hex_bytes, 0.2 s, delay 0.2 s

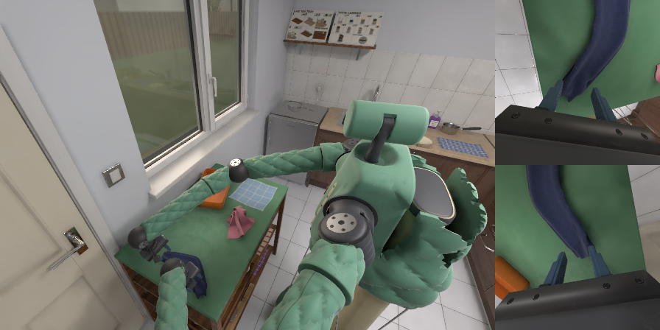R -373 960 607, 21 94 27, -59 34 -73, 42. L -206 973 478, 21 94 27, 59 -34 73, 54. Base. Camera 1824, 1 58 81, 100 -2 0

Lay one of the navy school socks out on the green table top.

878565826759827A729EC83785A79A8A07D2B9382D7FF801802
